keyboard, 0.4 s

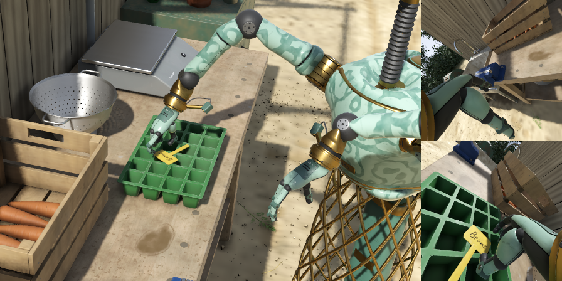R -47 994 1394, 0 100 0, -69 0 -73, 32, tips 13 9 93, 13 70 94, 5 37 56. L 236 843 1011, 0 100 0, 84 0 54, 81, tips 13 10 103, 18 -89 104, 3 -89 105. Camera 1942, 5 56 82, 100 -8 0

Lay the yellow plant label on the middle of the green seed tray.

R> d14 r72 w15 z8 index 0 2 0 middle 0 0 3
